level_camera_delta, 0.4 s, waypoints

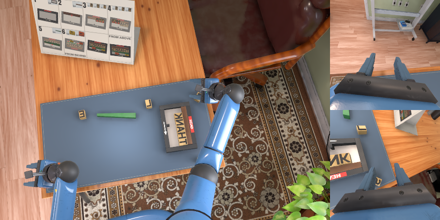R 122 1369 552, -57 72 39, 1 -47 88, 52. L -498 1360 198, -79 62 4, 4 0 100, 54. Base. Camera 2211, 0 95 32, 100 0 0

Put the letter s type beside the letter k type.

R520501497478537541500 L500500500 B500500500
